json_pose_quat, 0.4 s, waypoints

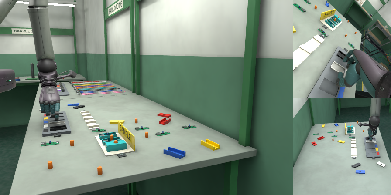R 317 120 33, 0 3 -100, 43 -90 -3, 24, tips 17 20 106, 16 74 107, 6 44 68, -10 41 60, -21 39 54. Base. Camera 728 -808 302, -5 98 -19, 100 5 -1
{"arm": {"position": [0.317, 0.120, 0.033], "rotation": [0.014, -0.976, -0.219, -0.004], "gripper": 0.024, "thumb": [0.017, 0.020, 0.106], "index": [0.016, 0.074, 0.107], "middle": [0.006, 0.044, 0.068], "ring": [-0.010, 0.041, 0.060], "little": [-0.021, 0.039, 0.054]}, "base": [0.000, 0.000, 0.000]}

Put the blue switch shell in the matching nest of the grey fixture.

{"arm": {"position": [0.317, 0.120, 0.073], "thumb": [0.016, 0.021, 0.106], "middle": [0.006, 0.044, 0.074], "ring": [-0.010, 0.041, 0.065], "little": [-0.021, 0.039, 0.059]}}
